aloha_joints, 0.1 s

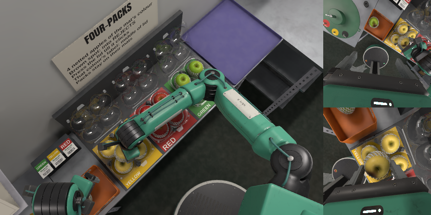R joints 64 35 -62 107 68 -94 12, 589 -120 136, 16 17 -97, 78 -63 2, 73. L joints 113 24 -87 89 -69 103 -113, 576 74 406, 0 0 -100, 0 -100 0, 110. Torso joints 676. Base. Camera 380 -12 1193, 13 -29 -95, -92 -40 0
[1.973, 0.427, -1.517, 1.545, -1.206, 1.794, -1.972, 1.00, 1.115, 0.613, -1.090, 1.864, 1.192, -1.636, 0.213, 0.66, 0.676, 0.000, 0.000, 0.000]

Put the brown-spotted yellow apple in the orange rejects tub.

[1.973, 0.427, -1.517, 1.546, -1.205, 1.793, -1.971, 1.00, 1.143, 0.485, -1.114, 1.764, 1.162, -1.624, 0.195, 0.63, 0.676, 0.000, 0.000, 0.000]
